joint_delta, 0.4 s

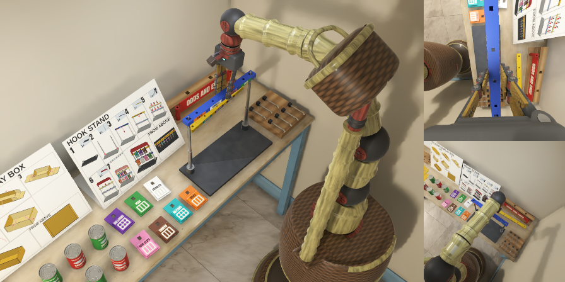R joints -14 0 17 86 6 77 91, 527 157 324, -3 10 -99, 98 22 0, 27. Torso joints 59. Base. Camera -422 840 1481, 52 -35 -78, -54 -84 1

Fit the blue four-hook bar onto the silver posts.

R501499505506501490498473 B500500500
